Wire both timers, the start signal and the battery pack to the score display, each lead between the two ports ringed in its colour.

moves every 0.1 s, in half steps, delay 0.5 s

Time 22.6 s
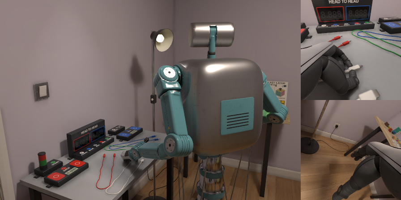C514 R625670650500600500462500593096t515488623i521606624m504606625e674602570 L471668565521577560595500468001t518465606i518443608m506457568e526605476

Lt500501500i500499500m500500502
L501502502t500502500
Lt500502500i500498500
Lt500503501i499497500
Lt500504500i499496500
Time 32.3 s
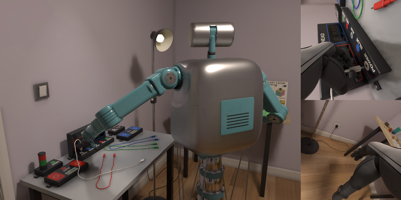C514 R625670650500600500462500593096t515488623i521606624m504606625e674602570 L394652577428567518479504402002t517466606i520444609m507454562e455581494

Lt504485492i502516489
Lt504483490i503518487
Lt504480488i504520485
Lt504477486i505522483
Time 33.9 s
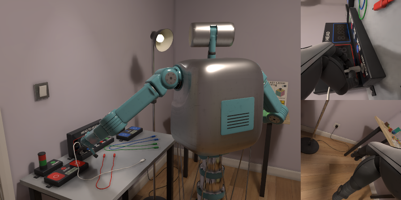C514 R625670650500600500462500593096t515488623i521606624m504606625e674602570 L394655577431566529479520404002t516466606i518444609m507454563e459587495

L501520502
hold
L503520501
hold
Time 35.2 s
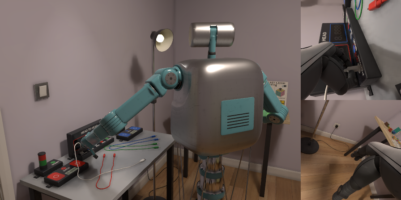C514 R625670650500600500462500593096t515488623i521606624m504606625e674602570 L394656577430567525478513403001t516465606i518443609m507454562e457585496

L500500500t500496498i500505497m500500501
Lt500497499i500504498
Lt500499499i500501499m500501500
Lt500501500i500499500m500500499
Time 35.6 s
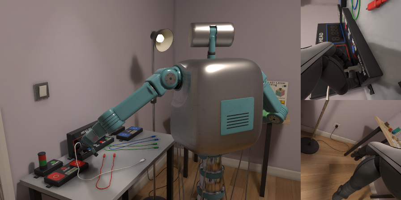C514 R625670650500600500462500593096t515488623i521606624m504606625e674602570 L394656578429567521478508403001t518466606i520444609m507454562e456584496

hold
Lt500502500i500498500
Lt500503500i500498500
L500500500t500506501i500493499m500501502
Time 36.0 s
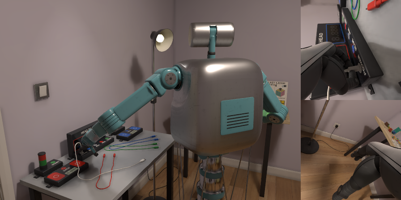C514 R625670650500600500462500593096t515488623i521606624m504606625e674602570 L394656578429567521478507403002t517466607i518444609m507454563e456584496

Lt500505500i499494499m500501506
Lt500501500
Lt500498499m500500506
Lm499500506
Li500501500m499500505
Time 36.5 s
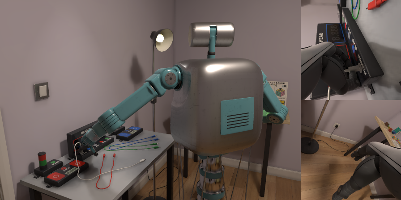C514 R625670650500600500462500593096t515488623i521606624m504606625e674602570 L394656578429567521478507403008t517470607i519439609m507455562e456584496

Lm500501504
Lm500500503
Lm500500503
Li500499499m500500503
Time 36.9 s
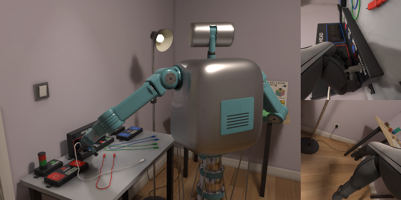C514 R625670650500600500462500593096t515488623i521606624m504606625e674602570 L394656578429567521478507403010t517471606i518435608m507456570e456584496

L502498499m500500503
L504496500m500499503
L511490498502496496500m500499502
L519484496507492491500
L522480494512486486500m500500499
L522480494516478481500
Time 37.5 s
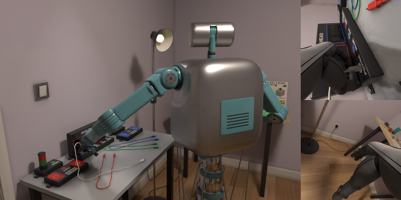C514 R625670650500600500462500593096t515488623i521606624m504606625e674602570 L394656577429567521478507403009t517470606i518436608m506457573e456584495

L522480494519476477500
L525482494519476477500
L525482494519476477500
L525484494519476477500
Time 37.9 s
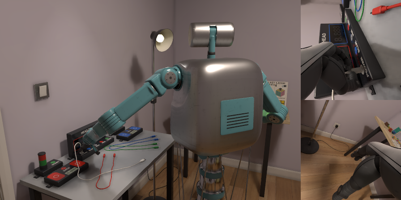C514 R625670650500600500462500593096t515488623i521606624m504606625e674602570 L397653577431570521483512402010t517470606i518435607m506456576e458584491

L527486495518476475500
L527488495518474475500
L527488495519474477500
L527490495519476477500
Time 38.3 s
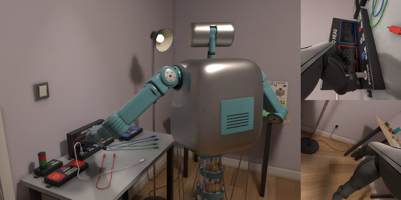C514 R625670650500600500462500593096t515488623i521606624m504606625e674602570 L403649575440578519503526404010t517470606i518435607m506456575e465589486

L528490497519476477500
L528492497519476477500
L530496496519476477500
L530498496519476477500
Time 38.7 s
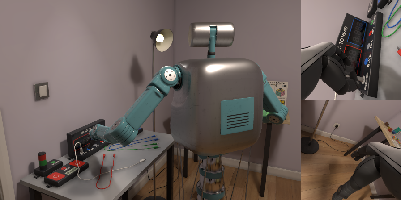C514 R625670650500600500462500593096t515488623i521606624m504606625e674602570 L409646574452585520527537411010t517470606i518435607m506456575e474595483

L530500496519476477500
L528502497519476477500
L528504497519474477500
L530508496519474477500
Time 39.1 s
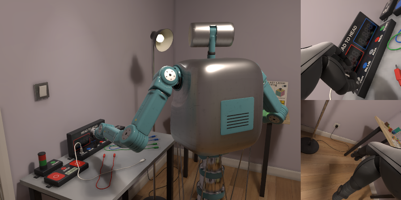C514 R625670650500600500462500593096t515488623i521606624m504606625e674602570 L416644573463590525549542424010t517470606i518435607m506456575e485602483

L528510497519476477500
L527514498516476476500e543514516
L524518497518476475500e530508508
L524522497519476477500e526504501
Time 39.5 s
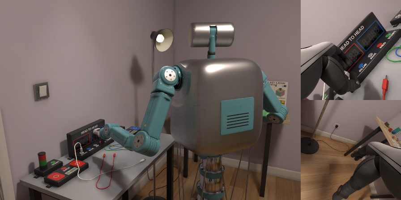C514 R625670650500600500462500593096t515488623i521606624m504606625e674602570 L423645573474591533569541441010t517470606i518435607m506456575e498609486

L521526497519476477500e522502501
L518526499519476477500e517502501
L513530499519476477500e511502503
L511532498518476475500e507500503
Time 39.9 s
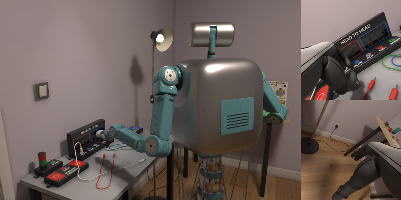C514 R625670650500600500462500593096t515488623i521606624m504606625e674602570 L429647573483590541586534461010t517470606i518435607m506456575e508613490

L505528497518476475500e501500502
L501524497517476478500e498500501
L500516500515480482500e495500499
L500510500512484486500e493498497
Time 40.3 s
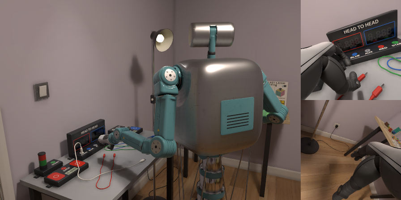C514 R625670650500600500462500593096t515488623i521606624m504606625e674602570 L434652572491585551596522481010t517470606i518435607m506456575e512613490

L499506498507490491500
hold
hold
L482510513e474500507
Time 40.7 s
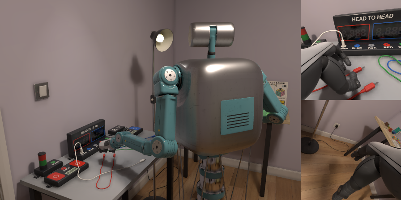C514 R625670650500600500462500593096t515488623i521606624m504606625e674602570 L435658572495579561600506501010t517470606i518435607m506456575e512613490

L466522525502502499500e457504521
L466530525e464506526
L477532516e479506524
L490528506e491504517
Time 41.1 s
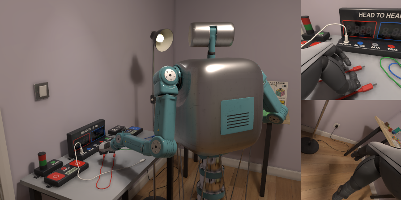C514 R625670650500600500462500593096t515488623i521606624m504606625e674602570 L435659572495577564600500507010t517470606i518435607m506456575e511613490

L498520501e499502510
L500512500e500502504
Le501502502
hold
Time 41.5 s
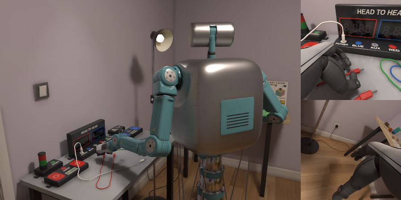C514 R624670650500600500462500593096t515488623i521606624m504606625e674602570 L429664577496576565600500506010t517470606i518435607m506456575e504614495

hold
Lt500495500i500504500
hold
Li500505500
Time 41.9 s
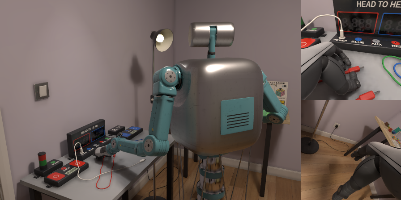C514 R625670650500600500462500593096t515488623i521606624m504606625e674602570 L428668577496576565600500506010t517470606i518435607m506456575e504615496

Li500505500
Li500505500
Lt500503500i500501500
Lt501493496i501508495m500500498
Lt503483490i504516489m500500497
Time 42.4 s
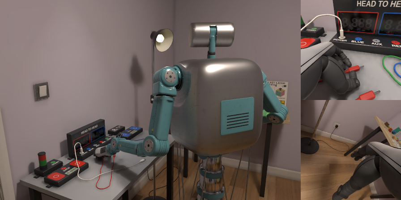C514 R625670650500600500462500593096t515488623i521606624m504606625e674602570 L428668577496576565600500506004t517466606i518438608m506456575e504615496

Lt504476485i505520485m500500497
Lm500500497
Lt503476484i505523484m500500497
Lm500500497
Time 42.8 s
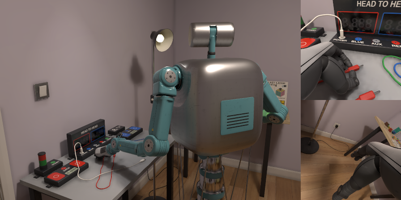C514 R625670650500600500462500593096t515488623i521606624m504606625e674602570 L428668577496576565600500506003t517467606i518441608m506456575e504615496

Li505523483m500500497
hold
Lt503476483i505523482m500500497
hold
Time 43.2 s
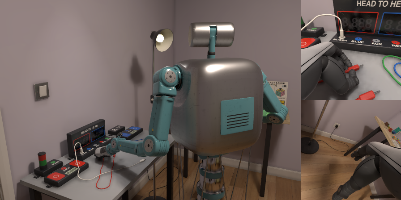C514 R625670650500600500462500593096t515488623i521606624m504606625e674602570 L428668577496576565600500506001t518465606i518442607m506456571e504615496

Lm500500497
L501498502
L501494502
L501484502496504505500m500499498
L499472503488514514500
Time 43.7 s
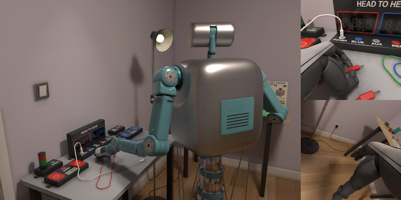C514 R625670650500600500462500593096t515488623i521606624m504606625e674602570 L428668577496576565600500506000t518465606i519442608m507456566e504615496

L500462507482522520500
L499460510478524522500
L498460513478526522500
L499462514481526523500
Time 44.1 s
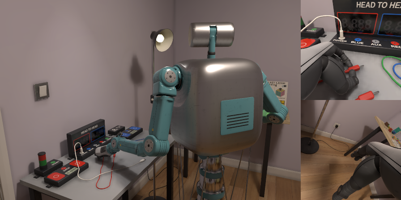C514 R625670650500600500462500593096t515488623i521606624m504606625e674602570 L428666577496577564600501505000t518465606i519442608m507456563e504614496

L500464519481524523500
L501464521480524521500e457482491
L500464523480524521500e454478493
L498466524481524523500e454480497
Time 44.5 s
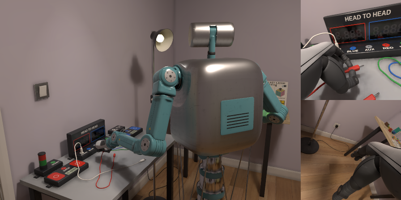C514 R625670650500600500462500593096t515488623i521606624m504606625e674602570 L428658579493585553598517486001t518465606i519442608m507455562e498612492

L497468525481524523500e455482503
L498470527478524522500
L497472530478524522500
L497474530480524521500
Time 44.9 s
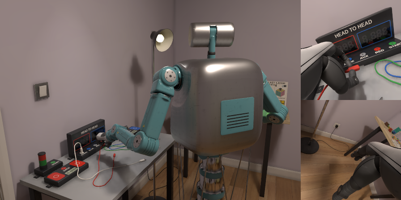C514 R625670650500600500462500593096t515488623i521606624m504606625e674602570 L428650583487590541589529465001t518465607i519442608m507455562e490608490

L496476533480526521500
L495478534481526523500
L495480534481524523500
L496484535480524521500
